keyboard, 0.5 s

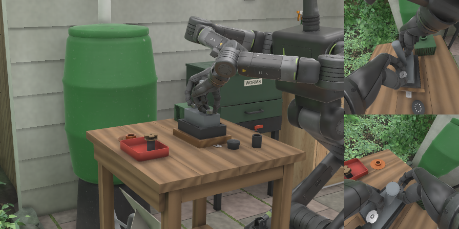R 83 401 1650, -21 94 -27, -81 -1 59, 18, tips 15 30 124, 24 63 125, 6 63 125, -10 43 56, -22 42 51. L 129 400 1564, 20 94 28, 81 1 -59, 18, tips 16 -30 124, 24 -62 125, 6 -64 125, -10 -43 56, -22 -42 51. Base. Camera 519, 0 26 97, 100 -1 0

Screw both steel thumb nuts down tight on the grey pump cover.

R> a1 q12 z8 thumb -2 -14 3 index 1 9 2 middle 0 8 2 L> f1 q12 z8 thumb 2 15 3 index 0 -10 2 middle 0 -9 1
